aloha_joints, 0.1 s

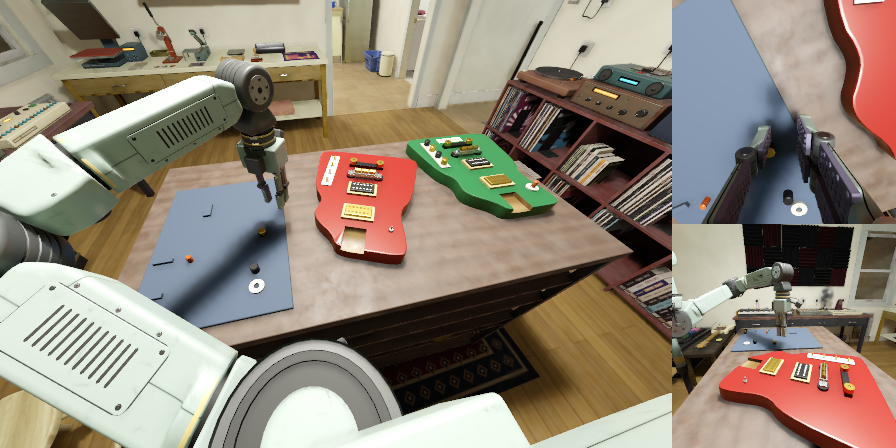R joints -61 110 77 106 67 96 -20, 680 27 96, 1 0 -100, -48 -88 -1, 29. Torso joints 618. Base. Head -14 48. Camera 233 -19 465, 65 -16 -74, -24 -97 0
[-1.060, 1.927, 1.339, 1.855, 1.174, 1.672, -0.357, 0.24, 0.618, 0.000, 0.000, 0.000, -0.243, 0.838]

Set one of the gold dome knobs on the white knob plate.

[-1.223, 1.906, 1.280, 1.967, 1.153, 1.692, -0.302, 0.24, 0.618, 0.000, 0.000, 0.000, -0.242, 0.838]
